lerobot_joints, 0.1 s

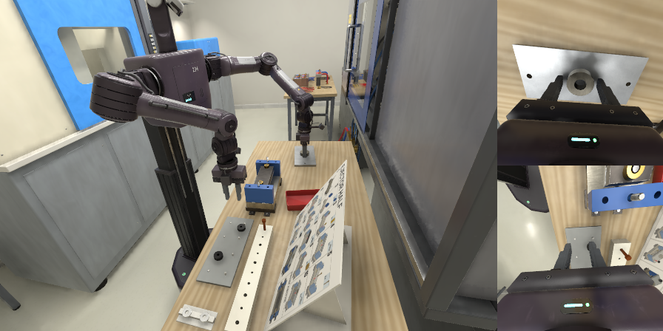R joints 100 45 -124 117 -63 -6 55, 389 -187 120, 0 0 -100, 97 24 0, 34. L joints 86 55 -125 78 -52 5 -46, 481 402 26, 0 0 -100, 31 -95 0, 66. Torso joints 858. Base. Camera 806 -739 624, -45 75 -49, 88 47 -10
{"right_j1.pos": 99.8, "right_j2.pos": 44.6, "right_j3.pos": -123.7, "right_j4.pos": 117.3, "right_j5.pos": -63.0, "right_j6.pos": -5.9, "right_j7.pos": 55.2, "right_grip.pos": 30, "left_j1.pos": 85.9, "left_j2.pos": 55.1, "left_j3.pos": -124.7, "left_j4.pos": 78.1, "left_j5.pos": -51.8, "left_j6.pos": 5.0, "left_j7.pos": -46.4, "left_grip.pos": 60, "t1.pos": 857.6, "forward.pos": 0.0, "left.pos": 0.0, "turn_left.pos": 0.0}

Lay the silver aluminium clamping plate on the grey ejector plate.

{"right_j1.pos": 99.8, "right_j2.pos": 44.6, "right_j3.pos": -123.7, "right_j4.pos": 117.2, "right_j5.pos": -63.0, "right_j6.pos": -5.9, "right_j7.pos": 55.1, "right_grip.pos": 30, "left_j1.pos": 85.9, "left_j2.pos": 54.9, "left_j3.pos": -124.7, "left_j4.pos": 77.9, "left_j5.pos": -51.9, "left_j6.pos": 5.1, "left_j7.pos": -46.6, "left_grip.pos": 24, "t1.pos": 857.6, "forward.pos": 0.0, "left.pos": -0.1, "turn_left.pos": 0.0}
